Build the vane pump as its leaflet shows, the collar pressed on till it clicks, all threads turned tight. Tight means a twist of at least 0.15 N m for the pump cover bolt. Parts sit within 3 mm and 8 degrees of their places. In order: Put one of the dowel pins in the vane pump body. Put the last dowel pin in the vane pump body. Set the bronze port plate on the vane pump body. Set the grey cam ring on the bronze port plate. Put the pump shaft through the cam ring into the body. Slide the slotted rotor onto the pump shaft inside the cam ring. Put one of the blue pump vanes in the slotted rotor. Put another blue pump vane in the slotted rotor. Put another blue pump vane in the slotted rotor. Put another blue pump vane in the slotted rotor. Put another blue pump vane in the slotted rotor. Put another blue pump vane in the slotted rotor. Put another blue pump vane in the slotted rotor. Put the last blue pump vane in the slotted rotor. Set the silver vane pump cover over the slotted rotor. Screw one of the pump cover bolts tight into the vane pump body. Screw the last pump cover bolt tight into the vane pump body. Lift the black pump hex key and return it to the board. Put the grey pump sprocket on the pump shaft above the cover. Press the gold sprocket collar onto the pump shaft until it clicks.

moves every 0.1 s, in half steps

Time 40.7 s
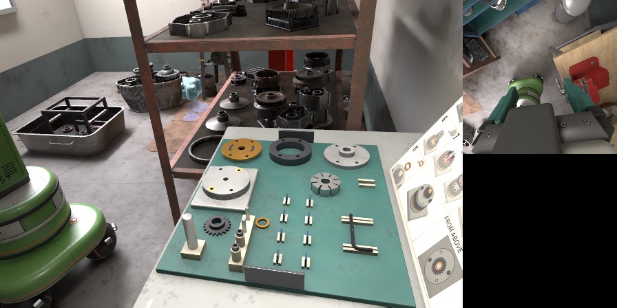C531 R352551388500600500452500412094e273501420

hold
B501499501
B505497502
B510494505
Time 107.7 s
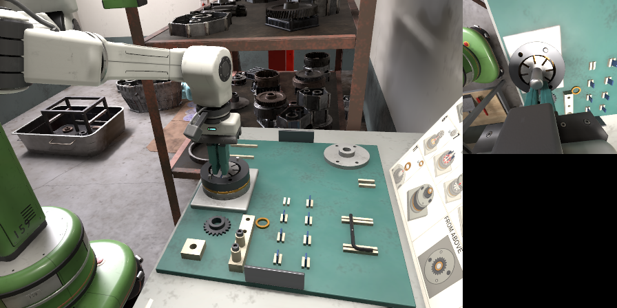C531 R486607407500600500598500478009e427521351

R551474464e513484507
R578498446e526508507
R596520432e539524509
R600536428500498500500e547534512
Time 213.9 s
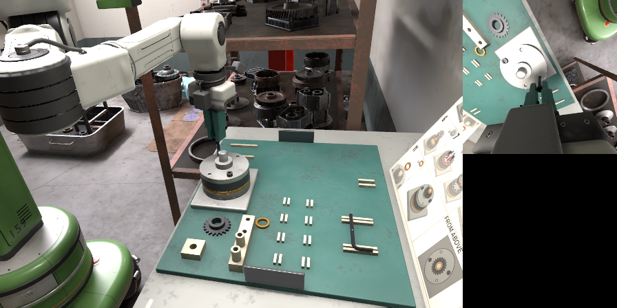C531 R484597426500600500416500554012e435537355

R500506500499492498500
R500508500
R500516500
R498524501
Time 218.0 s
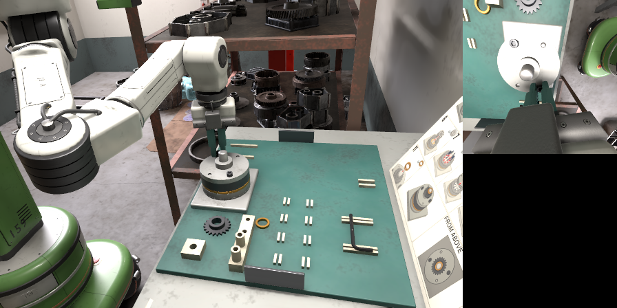C531 R484607426500600500400500504012e432561358

R499500498499526498500
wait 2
R499500498500500500510
R501500497500500500505
hold
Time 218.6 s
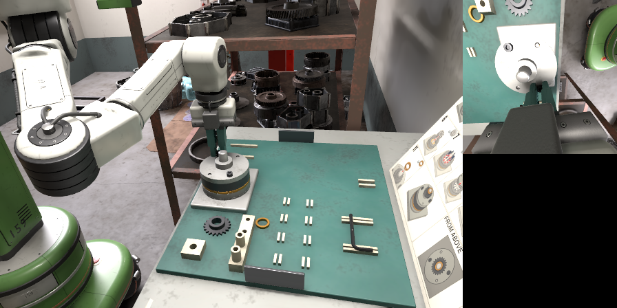C531 R484607426501600500400501510012e432563358

hold
R500500500498490501500
R499498503498450501500
R499498503500406500500e503472494
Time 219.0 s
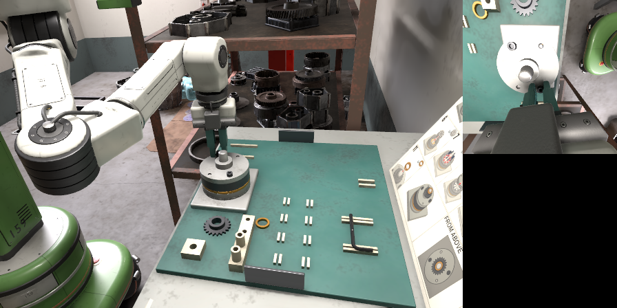C531 R484607426500600499400500495017e433561358

R500500500500382500500
R499500498500376500500
R500500500500376500500e503468494
R500498500498378501500
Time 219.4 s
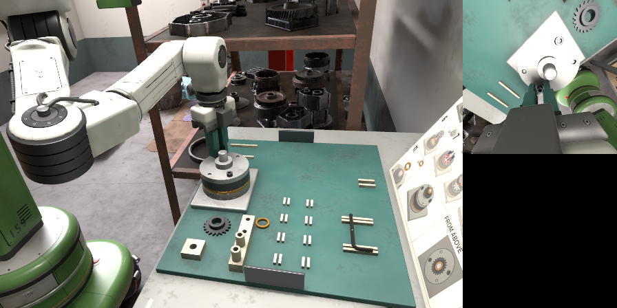C531 R484608426501600500439500421017e433555356

R500498500498378501500
R500500500500376500500
R500500500500376500500e503470496
R498500501500376500500
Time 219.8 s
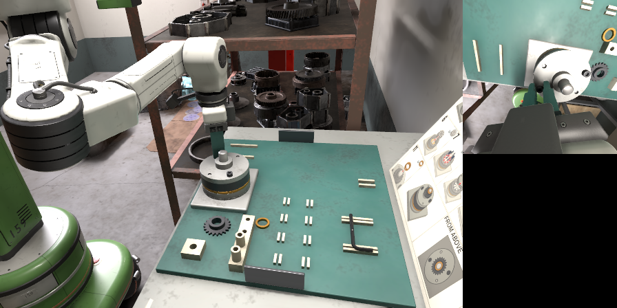C531 R484608426501600500524500403017e434549355

R498498501498378501500
R500498500498378501500
R500498500500376500500e504470500
R500500500500376500500
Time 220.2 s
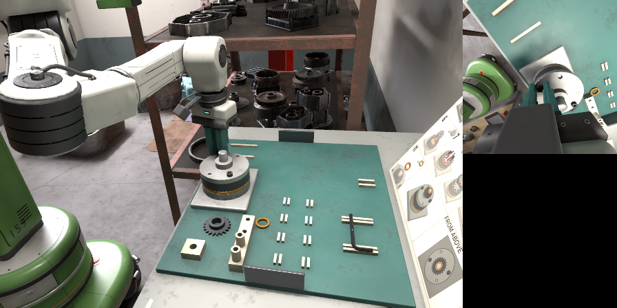C531 R484607426501600500590499457017e435543355

R500500500500378500500
R500500500498378501500
R500498500498376501500e508472503
R500500500500376500500
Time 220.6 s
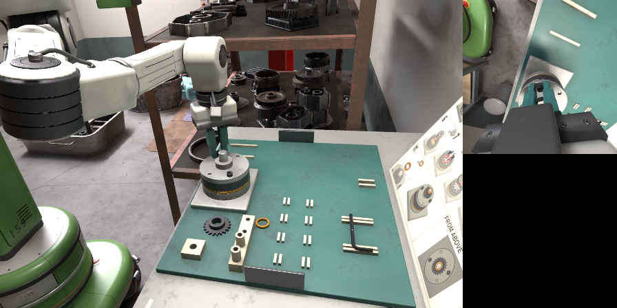C531 R484607426500600499590500543017e436538355

R500500500500378500500
R500500500500378500500e502474499
R500498500500376500500
R500498500500376500500
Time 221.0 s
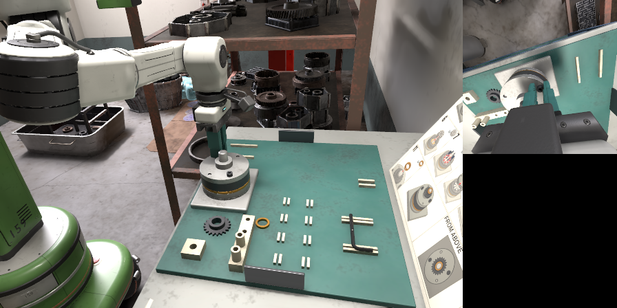C531 R484607426501600500523500597017e436533355

R500500500498378501500
R498500501500378500500e505476504
R498498501500376500500
R500498500500384500500
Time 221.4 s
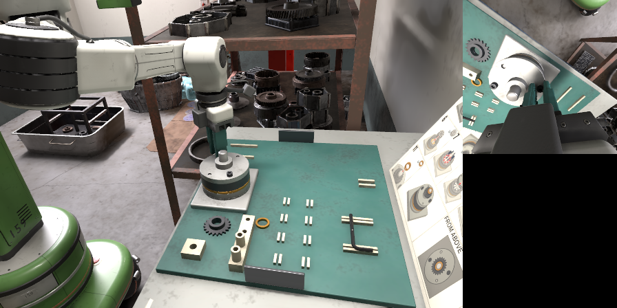C531 R484607426501600500439501579017e437528356

R500500500500426500500
R500500500500472500500
hold
hold
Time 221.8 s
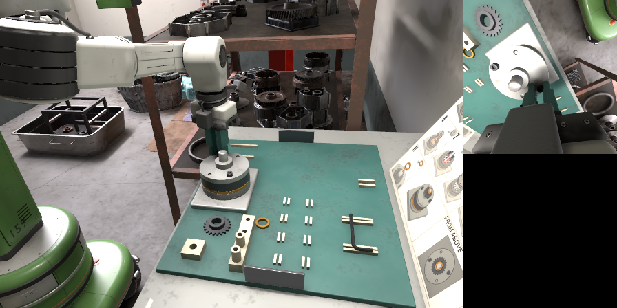C531 R484607426501600500416501555017e437527356

hold
R500500500500500500483
hold
hold
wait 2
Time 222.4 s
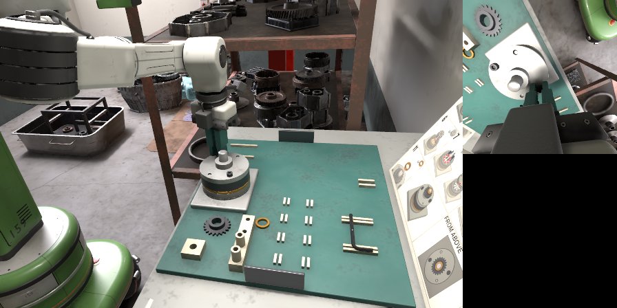C531 R484608426500600500416500555012e437528356

hold
R500498500500528500500
R500498500500574500500
R500498500500608500500e495516496
